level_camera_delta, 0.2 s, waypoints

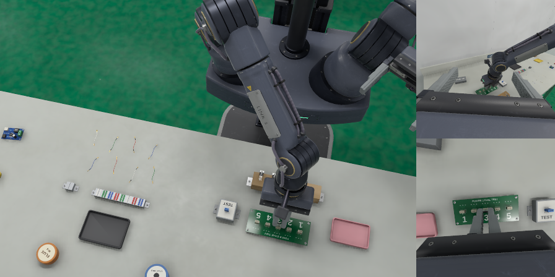R 142 1062 340, -7 95 -29, -97 0 25, 9. L 338 782 485, -73 16 -67, -67 4 74, 110. Camera 1102, -2 88 47, 100 3 0

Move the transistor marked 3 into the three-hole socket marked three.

R500507500501500500491 L500500500
